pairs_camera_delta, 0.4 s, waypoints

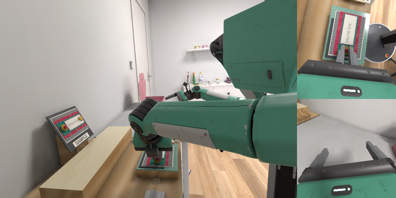R 142 27 1130, -94 35 4, -16 -54 83, 110. L 29 191 552, 16 70 69, 98 -4 -18, 11. Base. Camera 354, -7 -98 -19

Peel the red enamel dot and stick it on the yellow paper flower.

R: position x=+0 y=+0 z=+0 | L: position x=+0 y=+0 z=+1 rotation rx=+0.0 ry=+0.5 rz=+0.0 grip=+15 | base forward=+0 left=+0 turn_left=+0.0
